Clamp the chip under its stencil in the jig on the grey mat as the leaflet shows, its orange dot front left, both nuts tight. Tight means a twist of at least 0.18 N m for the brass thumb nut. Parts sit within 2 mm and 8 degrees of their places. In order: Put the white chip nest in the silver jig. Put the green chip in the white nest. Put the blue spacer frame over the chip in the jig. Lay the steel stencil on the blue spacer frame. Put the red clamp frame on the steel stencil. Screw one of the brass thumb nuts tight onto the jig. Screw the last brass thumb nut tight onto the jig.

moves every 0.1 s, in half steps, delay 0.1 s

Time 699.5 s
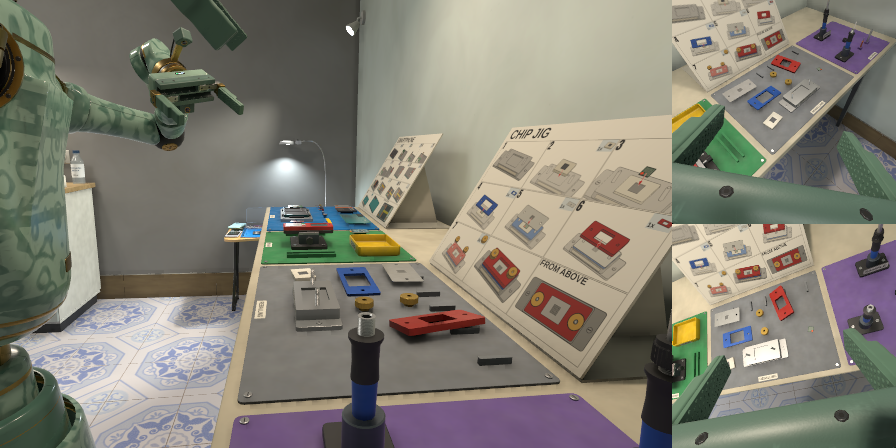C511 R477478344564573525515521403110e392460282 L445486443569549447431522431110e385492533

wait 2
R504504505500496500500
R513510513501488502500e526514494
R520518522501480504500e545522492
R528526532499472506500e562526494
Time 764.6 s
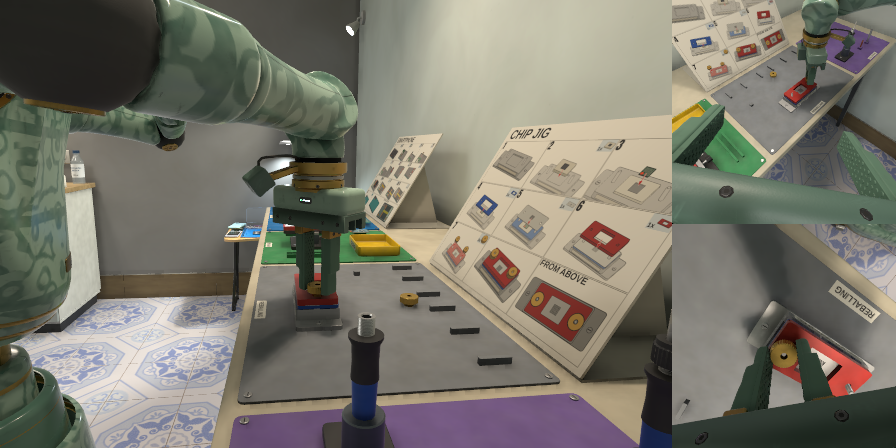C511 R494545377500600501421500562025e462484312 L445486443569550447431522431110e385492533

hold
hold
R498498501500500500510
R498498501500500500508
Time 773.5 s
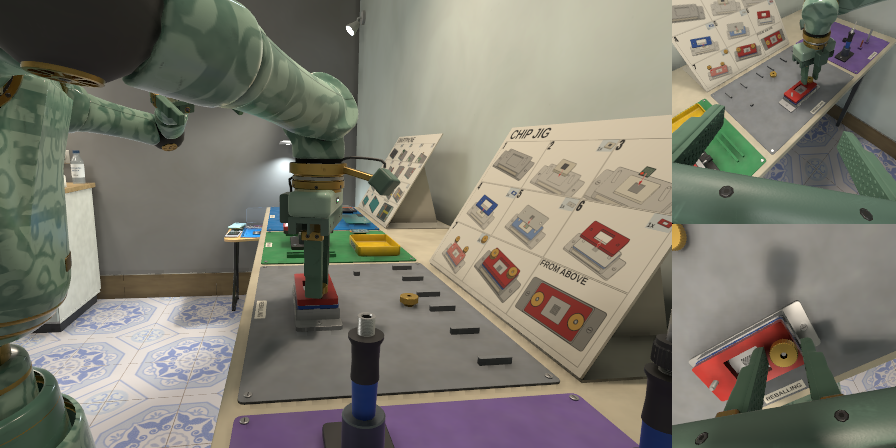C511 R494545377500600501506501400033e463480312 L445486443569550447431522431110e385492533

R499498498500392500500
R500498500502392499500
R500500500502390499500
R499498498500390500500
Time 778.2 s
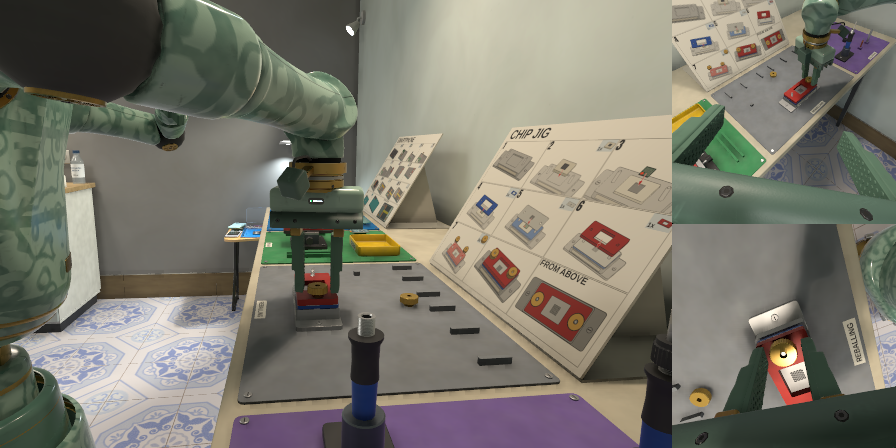C511 R494545377501600501400501503034e462483312 L445486443569550447431522431110e385492533

R503478500500494500500
R507474502500490500500
R516476507500476500500
R524482511500460500504
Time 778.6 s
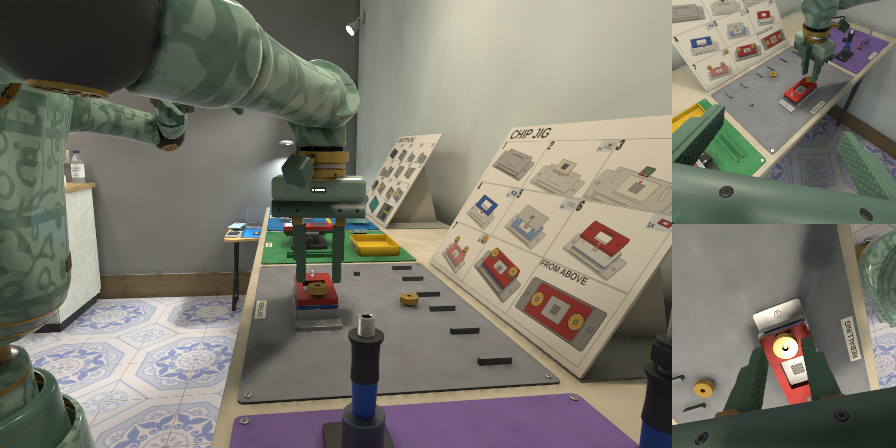C511 R495541377500600501400500499034e462481312 L445486443569549447431522431110e385492533

R535490515500444500500
R543496519500432500500
R550498521500422500500
R554498523502416499500
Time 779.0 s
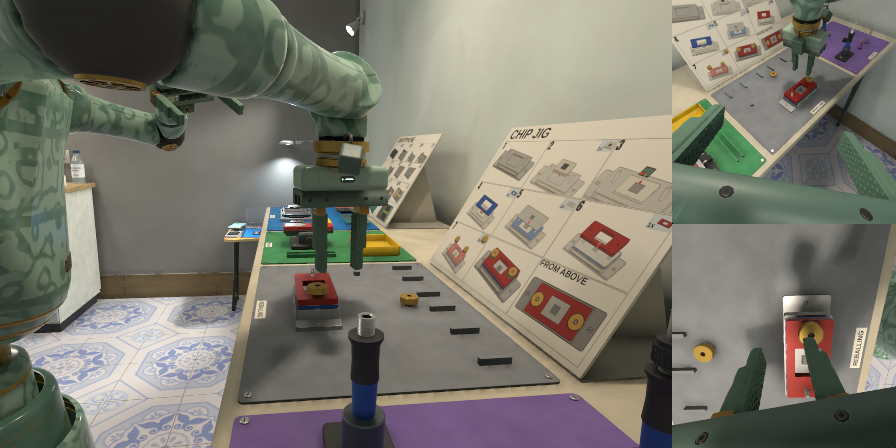C511 R502538381500600501408500460038e466480317 L445486443569550447431522431110e385492533

R557502523502412499500
R557506523500410497500
R554514523500414497500
R550522521500420497500
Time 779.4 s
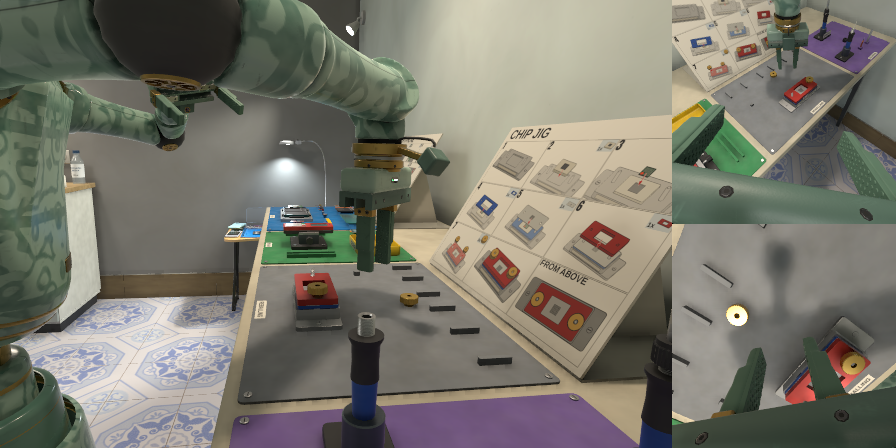C511 R516539387500600501458501409038e472478330 L445486443569550447431522431110e385492533

R545528518499430498500
R537528514500442500500
R524522511502460499500
R515516506500476497500
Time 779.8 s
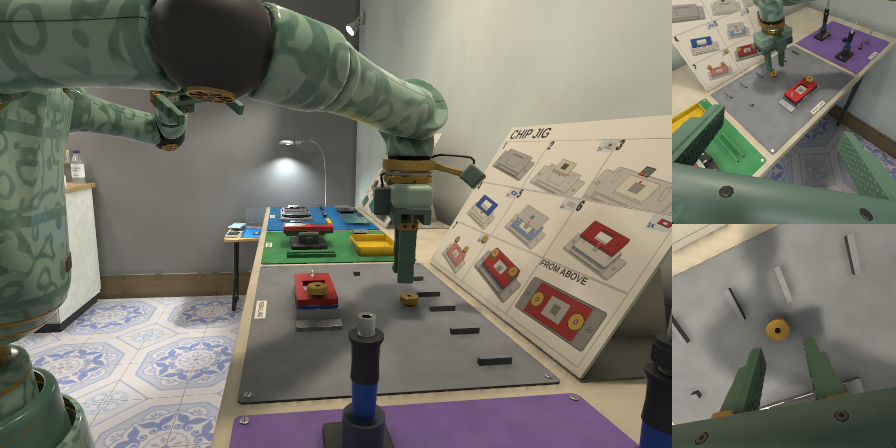C511 R525545391499600501506501400038e475480339 L445486443569550447431522431110e385492533

R507508502500488497500
hold
R500498500500500500500
hold
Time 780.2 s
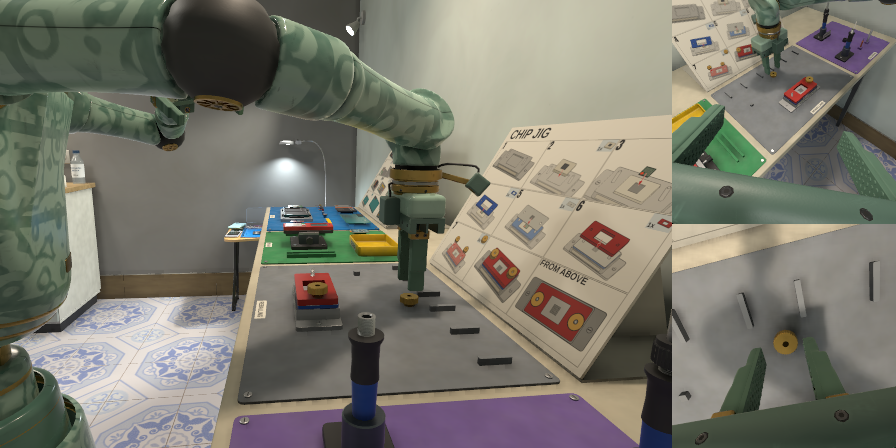C511 R526547391500600501514501401038e476481340 L445486443569550447431522431110e385492533

hold
R497506500
R497512500
R499518498
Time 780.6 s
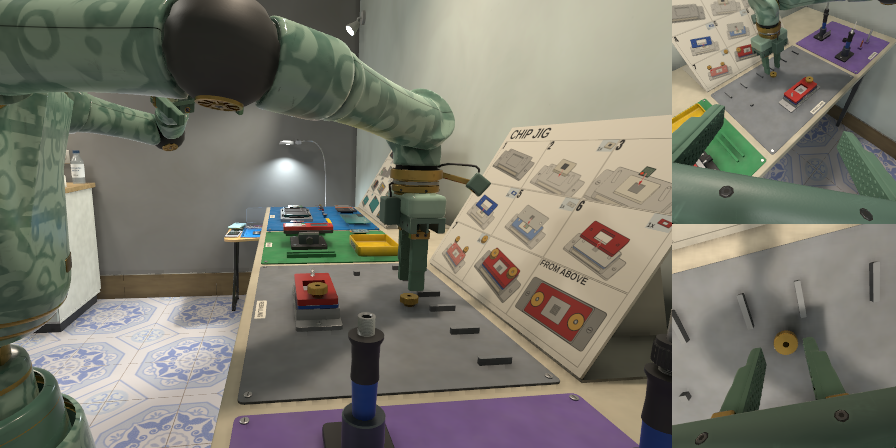C511 R526548391500600501513501401038e476481340 L445486443569549447431522431110e385492533

R499522498
R499520498
R499514498
hold
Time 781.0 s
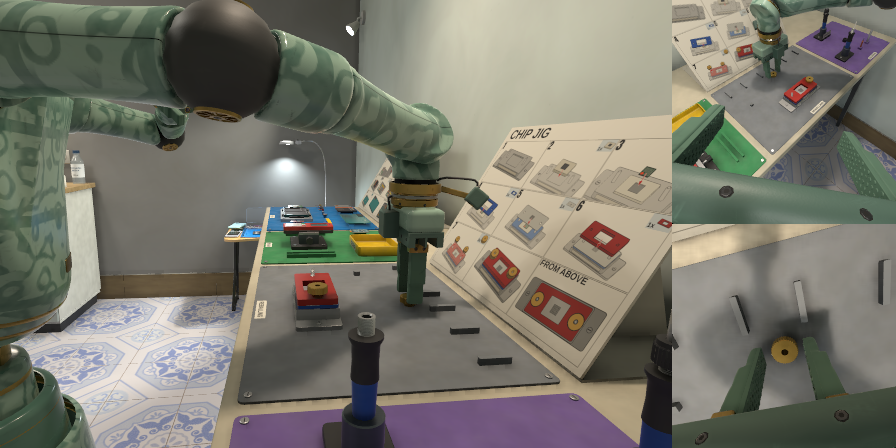C511 R526552391500600501513501401038e475484340 L445486443569550447431522431110e385492533

R498502501
R498500501500500500481
hold
R499498498
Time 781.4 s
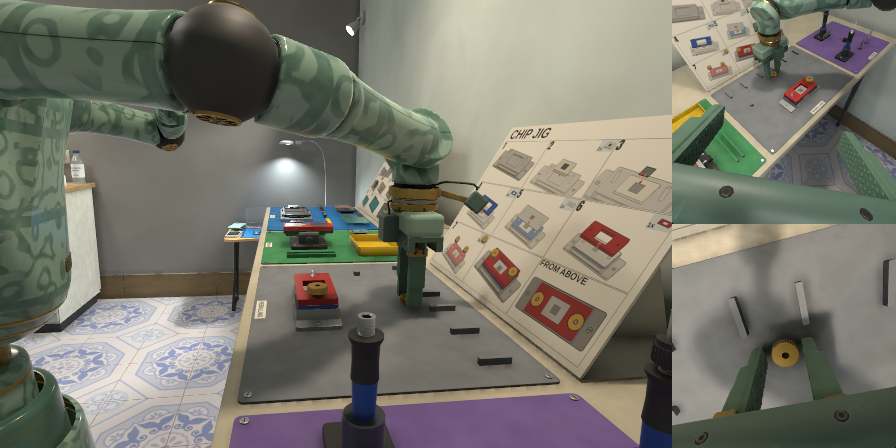C511 R526553391500600501513501401025e475484341 L445486443569549447431522431110e385492533

hold
hold
hold
R497490500500496500500
R496482501500492500500
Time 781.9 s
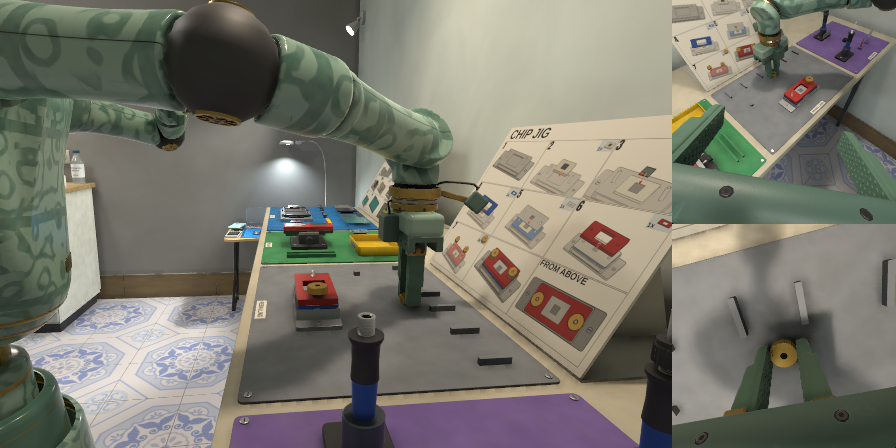C511 R526553391500600501514501401025e475484340 L445486443569550447431522431110e385492533

R488470502500480500500
R483458504500468500500
R475452504500456500500
R471452505500446500500
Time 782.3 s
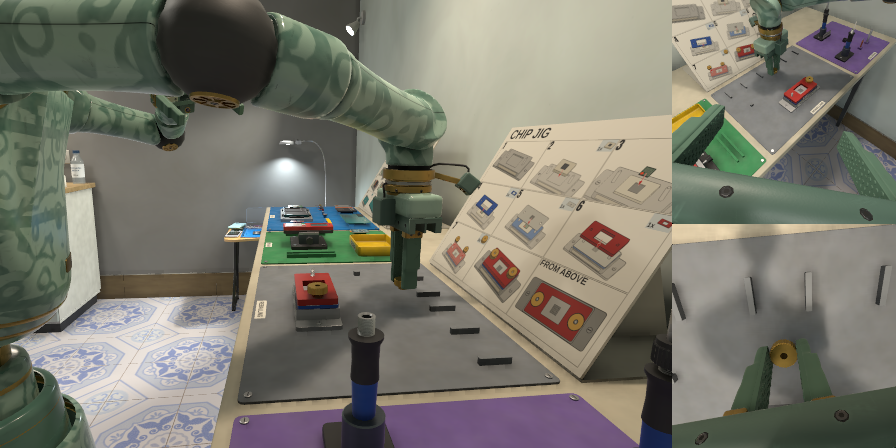C511 R523544392501600501537501407025e475479337 L445486443569549447431522431110e385492533

R465458508500436500500
R461466508500426500500e493472482
R456480509498420501500e493474485
R455492508498416501500
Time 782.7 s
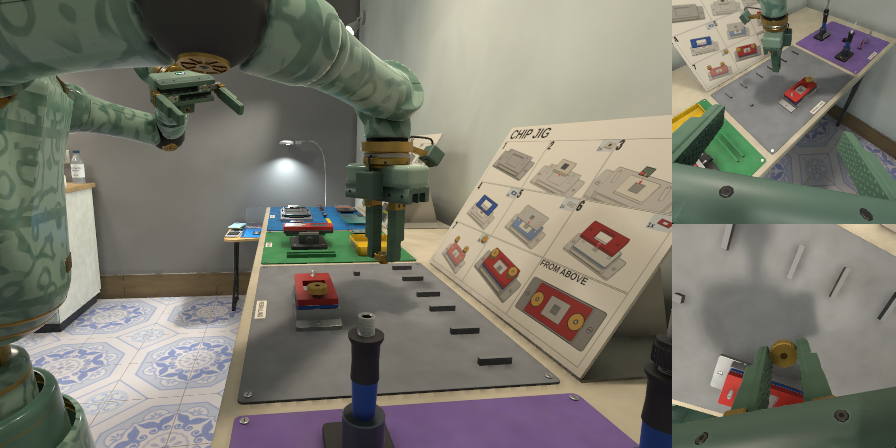C511 R514537393501600501580500439025e474473333 L445486443569549447431522431110e385492533

R453496509501412502500
R452498510501410502500
R453500509500410500500
R455498511500412500500
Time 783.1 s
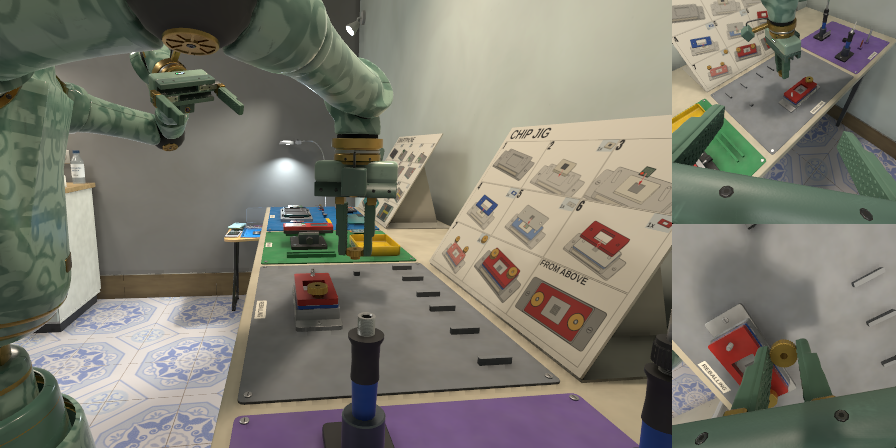C511 R504537395501600501600499503025e472471330 L445486443569549447431522431110e385492533

R456498509498418501500
R459500507498424501500
R465502508500430500500
R469506507501440502500
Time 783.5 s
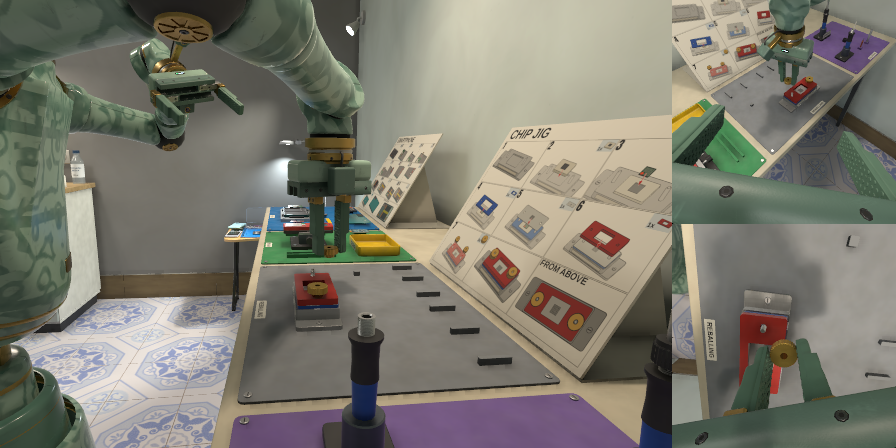C511 R496537397501600501585499552025e472469330 L445486443569549447431522431110e385492533

R474508506501452502500
R480512503500462500500
R486510501500476500500
R491508502500488500500
